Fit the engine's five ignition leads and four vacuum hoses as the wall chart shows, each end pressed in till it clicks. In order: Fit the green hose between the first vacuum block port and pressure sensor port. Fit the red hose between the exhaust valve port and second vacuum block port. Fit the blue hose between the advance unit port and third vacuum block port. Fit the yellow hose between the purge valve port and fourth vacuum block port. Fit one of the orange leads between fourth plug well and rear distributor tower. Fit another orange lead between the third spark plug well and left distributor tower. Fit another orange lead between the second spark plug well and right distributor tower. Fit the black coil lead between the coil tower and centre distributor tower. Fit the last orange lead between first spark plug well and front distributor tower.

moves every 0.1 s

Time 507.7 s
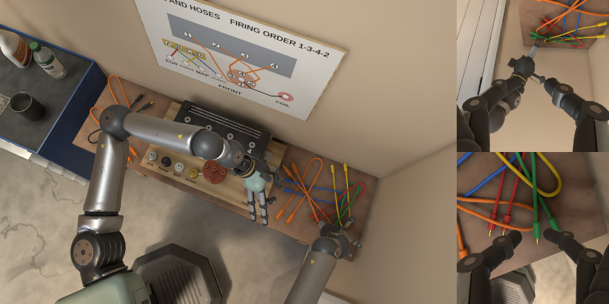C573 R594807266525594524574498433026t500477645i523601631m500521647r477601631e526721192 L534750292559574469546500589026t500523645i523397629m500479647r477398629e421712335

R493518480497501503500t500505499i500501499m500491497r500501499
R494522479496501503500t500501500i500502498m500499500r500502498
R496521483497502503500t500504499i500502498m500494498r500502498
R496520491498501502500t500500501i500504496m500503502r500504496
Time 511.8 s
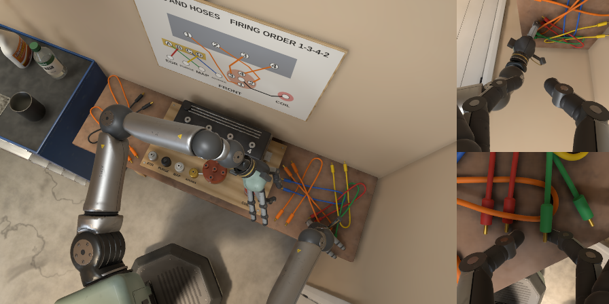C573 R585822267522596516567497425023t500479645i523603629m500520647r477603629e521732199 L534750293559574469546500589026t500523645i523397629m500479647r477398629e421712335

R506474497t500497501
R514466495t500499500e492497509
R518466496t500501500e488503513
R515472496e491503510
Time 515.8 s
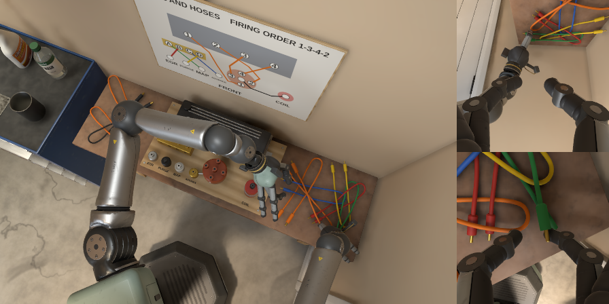C573 R595815263522596517567498425026t500478645i523603629m500521647r477603629e536723193 L542750296559574469546500589026t500523645i523397629m500479647r477398629e429712338

hold
R498499498
hold
hold
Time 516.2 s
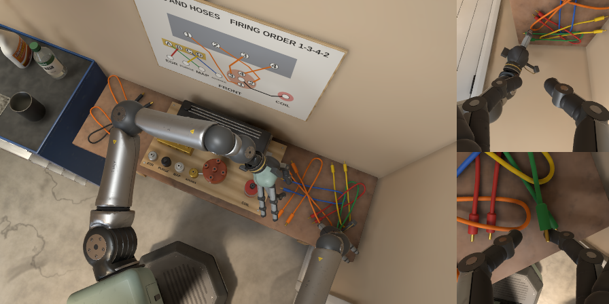C573 R595815263522596517567498425026t500478645i523603629m500521647r477603629e536723193 L542750296559574469546500589026t500523645i523397629m500479647r477398629e429712338

hold
hold
hold
R496506501
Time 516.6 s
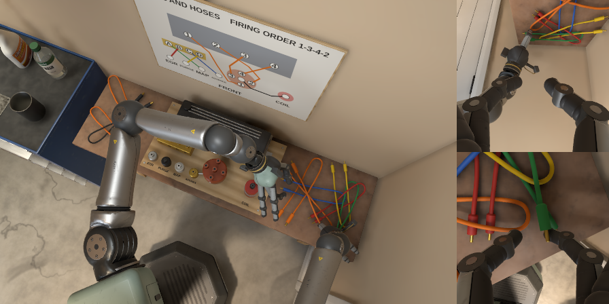C573 R595816263522596517567498425026t500478645i523603629m500521647r477603629e536723193 L542750296559574469546500589026t500523645i523397629m500479647r477398629e429712338

R494513502
R492513500
R492507496
R489504490
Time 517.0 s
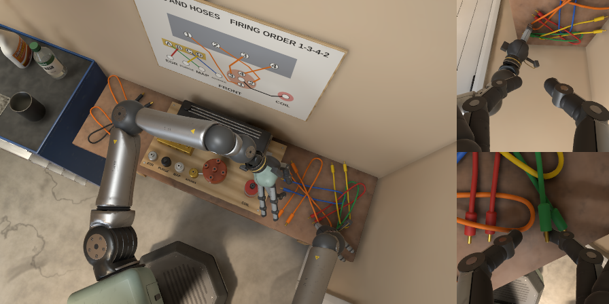C573 R592821264522596517566498425025t500478645i523603629m500521647r477603629e536725193 L542750296559574469546500589026t500523645i523397629m500479647r477398629e429712338

R488501488
R492499491
hold
hold
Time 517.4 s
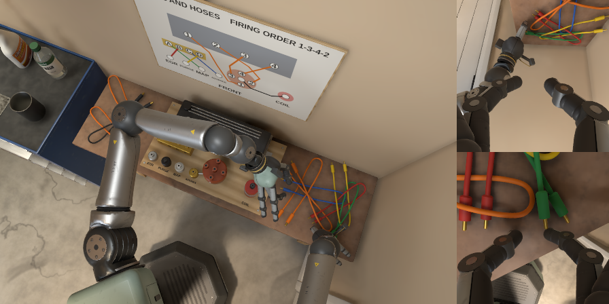C573 R589821261522596517567498425025t500478645i523603629m500521647r477603629e539723188 L542750295559574469546500589026t500523645i523397629m500479647r477398629e429712338

hold
hold
hold
hold
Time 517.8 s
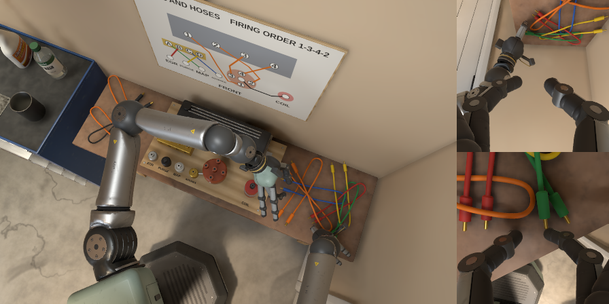C573 R589821261522596517567498425025t500478645i523603629m500521647r477603629e539723188 L542750296559574469546500589026t500523645i523397629m500479647r477398629e429712338

R500499499
R500499500
hold
hold
hold
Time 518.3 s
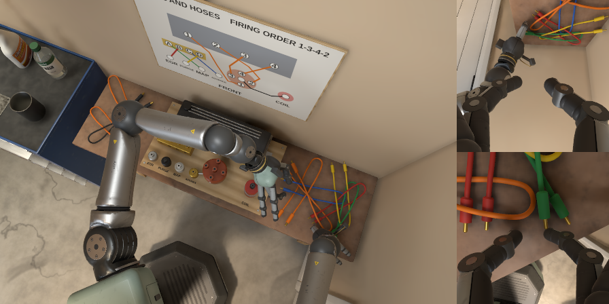C573 R589821261522596517567498425025t500478645i523603629m500521647r477603629e538723189 L542750296559574469546500589026t500523645i523397629m500479647r477398629e429712338

R507488499501498499500t500502499m500498499
R515478500502496498500t500507498i500498502m500491497r500498502
R519478500502496498500t500512496i500494505m500483494r500494505
R517485501501496498500t500516494i500494505m500478491r500494505
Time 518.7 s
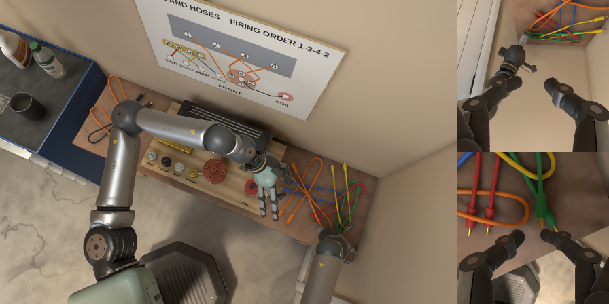C573 R595815262523595519570498428013t500483644i523601630m500514644r477601630e538720188 L542750296559574469546500589026t500523645i523397629m500479647r477398629e429712338

R510498501t500497501i500502499m500505502r500502499
R503510500m500512505
R499514498
R499510498501500500500
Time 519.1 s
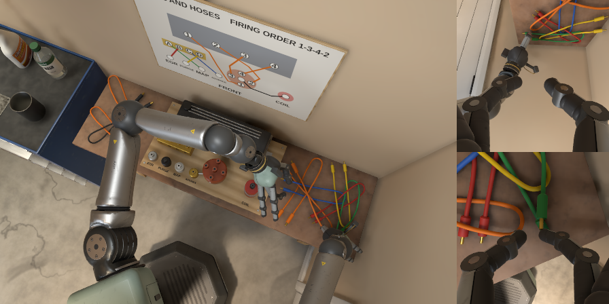C573 R598817262524595520571497430017t500482644i523602630m500516646r477602630e538723190 L542750296559574469546500589026t500523645i523397629m500479647r477398629e429712338

R499508499
R499507499
R499504499
hold
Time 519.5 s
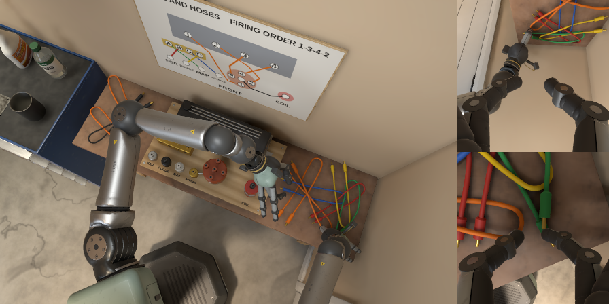C573 R598820263523595521571498430020t500480645i523602629m500518646r477602629e538725190 L542750296559574469546500589026t500523645i523397629m500479647r477398629e429712338

hold
hold
hold
Rm500502501
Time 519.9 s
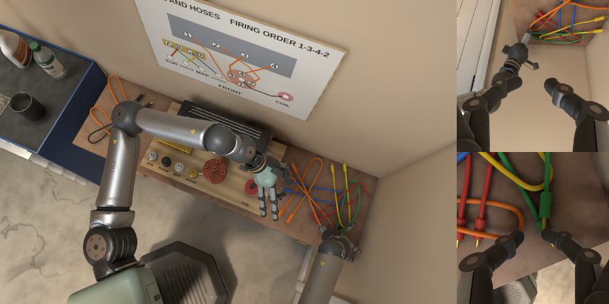C573 R598820263524595521571498430020t500480645i523602629m500518646r477602629e537726190 L542750296559574469546500589026t500523645i523397629m500479647r477398629e429712338

Rt500502500m500499500
Rt500505500m500496500
hold
Rt500505500
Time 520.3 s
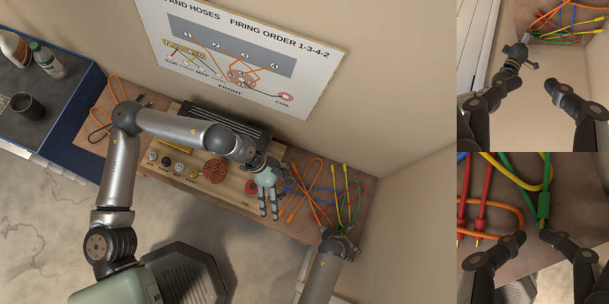C573 R598820263523595521571498430013t500484645i523602629m500514646r477602629e537726190 L542750296559574469546500589026t500523645i523397629m500479647r477398629e429712338

Rt500505500m500496501
Rt500505500
Rt500505500m500496500
R499499498t500505500m500495500
